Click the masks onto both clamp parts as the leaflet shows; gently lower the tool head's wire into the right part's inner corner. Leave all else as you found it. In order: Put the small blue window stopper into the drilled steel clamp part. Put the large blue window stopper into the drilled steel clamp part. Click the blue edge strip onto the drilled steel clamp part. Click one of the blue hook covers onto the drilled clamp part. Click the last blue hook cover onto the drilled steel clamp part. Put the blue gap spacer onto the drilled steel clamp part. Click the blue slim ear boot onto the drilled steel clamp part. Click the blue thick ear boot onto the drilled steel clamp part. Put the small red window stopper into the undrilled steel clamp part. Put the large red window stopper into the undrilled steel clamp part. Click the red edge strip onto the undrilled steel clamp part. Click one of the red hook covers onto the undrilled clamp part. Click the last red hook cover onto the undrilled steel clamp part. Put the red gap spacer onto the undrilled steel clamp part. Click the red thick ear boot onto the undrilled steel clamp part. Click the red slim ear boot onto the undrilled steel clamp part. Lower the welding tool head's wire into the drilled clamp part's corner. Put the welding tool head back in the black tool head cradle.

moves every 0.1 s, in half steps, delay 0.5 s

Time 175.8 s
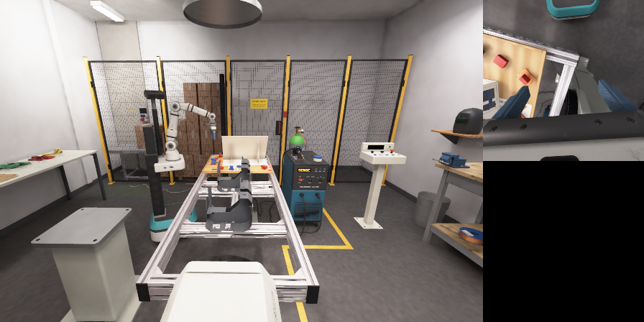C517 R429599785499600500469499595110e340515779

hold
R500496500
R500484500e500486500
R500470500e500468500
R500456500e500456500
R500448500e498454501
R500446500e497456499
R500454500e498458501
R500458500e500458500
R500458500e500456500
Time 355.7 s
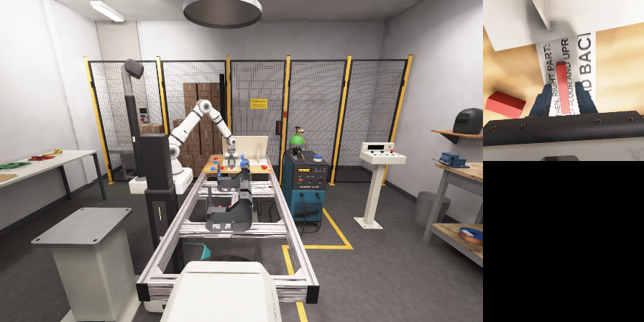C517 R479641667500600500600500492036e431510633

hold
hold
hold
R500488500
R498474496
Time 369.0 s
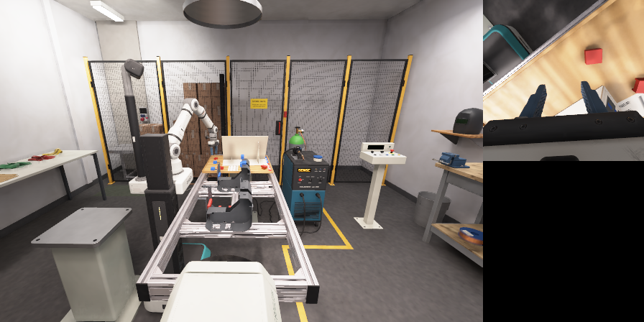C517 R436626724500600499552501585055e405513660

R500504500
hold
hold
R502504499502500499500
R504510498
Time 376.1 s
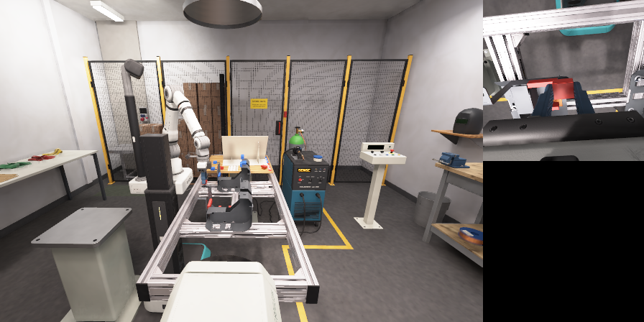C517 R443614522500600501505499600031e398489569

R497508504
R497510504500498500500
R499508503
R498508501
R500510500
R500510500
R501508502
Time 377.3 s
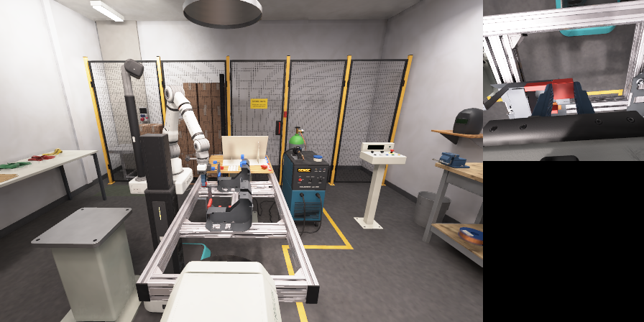C517 R443617523500600501504499600031e399490568

hold
hold
hold
hold
hold
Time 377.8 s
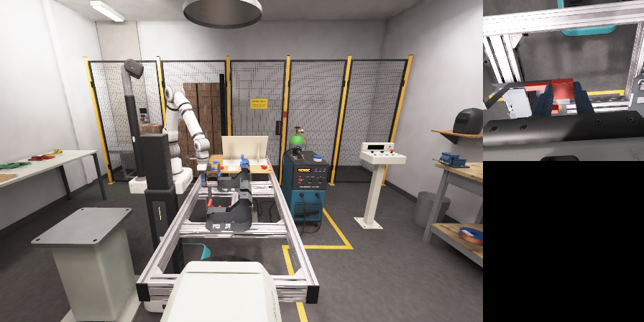C517 R443617523500600499504501600031e399490568

R501498502
R501496502
R500498500
R500502500
hold
hold
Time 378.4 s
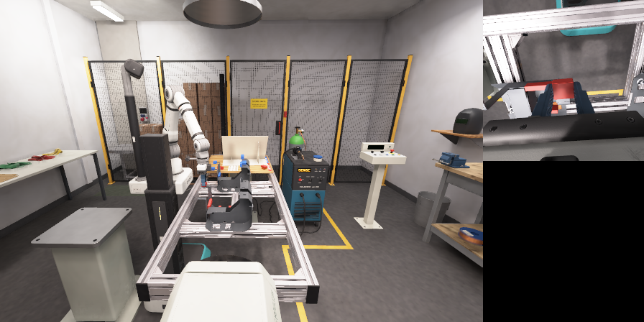C517 R443617523500600501504499600031e399490568

hold
R500496500
R500490500
R500490500
hold
R499502503
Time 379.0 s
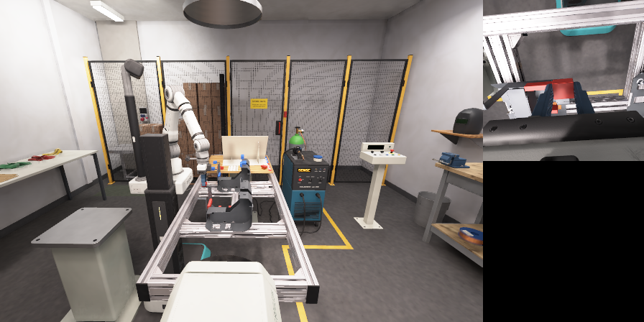C517 R443617523500600500504500600031e399490568

R499506503
R498510501
R500510500
R500510500
R500512500
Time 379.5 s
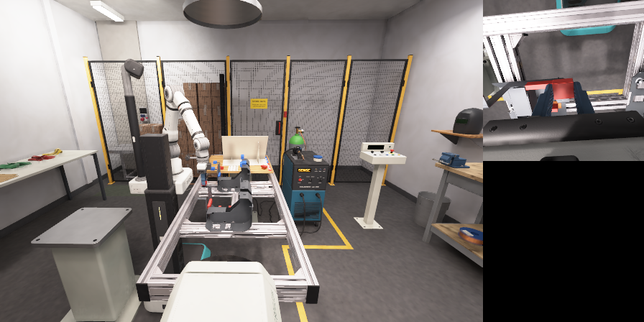C517 R443616523500600500504500600031e398489569

R500516500
R500520500
R500524500
R502500499
hold
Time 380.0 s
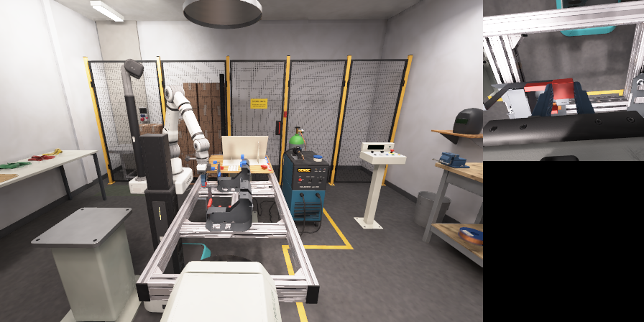C517 R443617523500600500504500600031e399490568

hold
hold
hold
hold
R499498503
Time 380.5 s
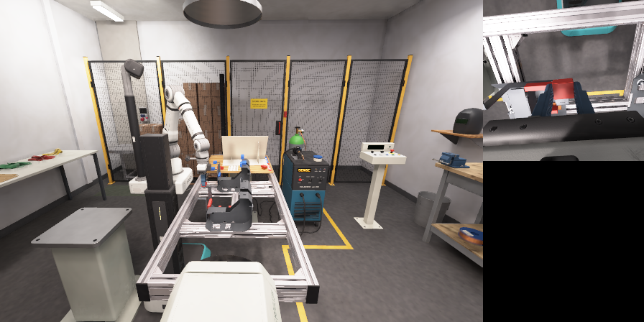C517 R443617523500600500504500600031e399490568

R499496503
R500498500
R502502499
hold
R500500500
hold
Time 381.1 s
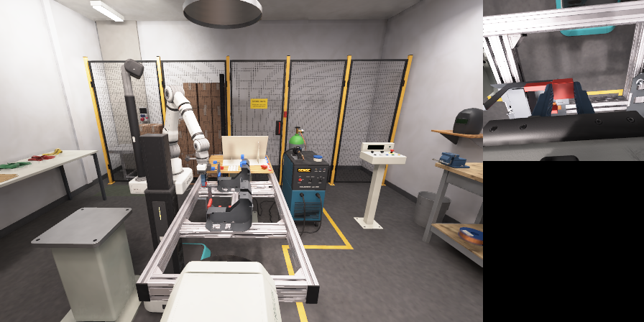C517 R443617523500600501504499600031e399489569

hold
R500498500
R500494500
R500490500500502500500
R498492496
R499500494
R500506496
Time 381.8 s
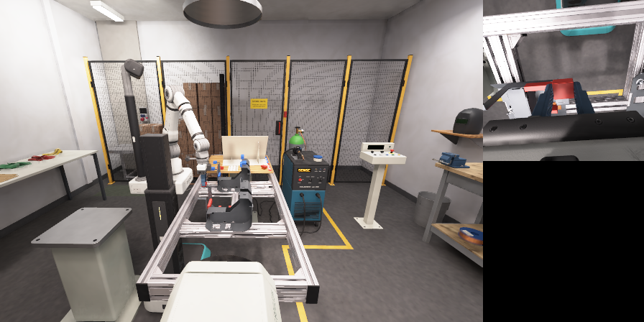C517 R443617523500600501504499600031e399490568

R500510500
R498510501
R500510500
R500510500
R500510500
